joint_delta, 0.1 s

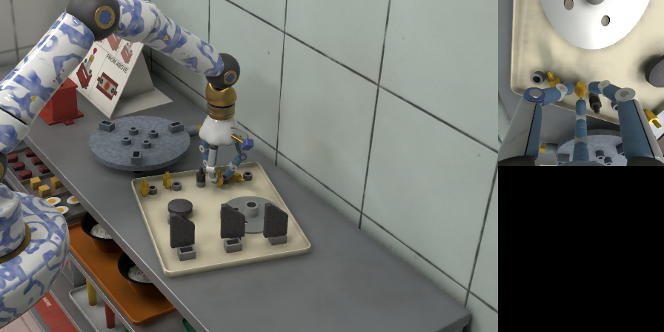R joints -6 48 -16 82 16 52 -163, 602 -40 43, -1 1 -100, -85 53 1, 27, tips 0 -22 147, 19 11 146, -19 11 146. Torso joints 528. Base. Camera -469 -1195 1040, 60 60 -53, 72 -69 4

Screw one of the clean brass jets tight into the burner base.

R505506508503496489503492t500505500i497498500m503498500 B500500500
